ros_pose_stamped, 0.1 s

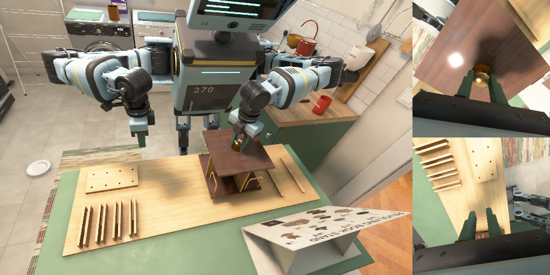R 402 -338 260, 1 0 -100, -100 1 -1, 22. L 438 3 237, 0 0 -100, 87 49 0, 31. Base. Camera 880 -309 749, -66 27 -70, 25 96 13
right_pose: {position: {x: 0.4015, y: -0.3377, z: 0.2597}, orientation: {x: -0.705, y: 0.709, z: -0.003, w: 0.002}}
right_gripper: {position: 0.0216}
left_pose: {position: {x: 0.4378, y: 0.0029, z: 0.2367}, orientation: {x: 0.507, y: 0.862, z: 0.002, w: 0.001}}
left_gripper: {position: 0.0307}
base: {forward: 0.0000, left: 0.0000, turn_left: 0.000}

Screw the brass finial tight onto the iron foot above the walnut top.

right_pose: {position: {x: 0.4020, y: -0.3381, z: 0.2601}, orientation: {x: -0.705, y: 0.709, z: -0.003, w: 0.002}}
left_pose: {position: {x: 0.4378, y: 0.0029, z: 0.2372}, orientation: {x: 0.686, y: 0.728, z: 0.001, w: 0.001}}
left_gripper: {position: 0.0218}
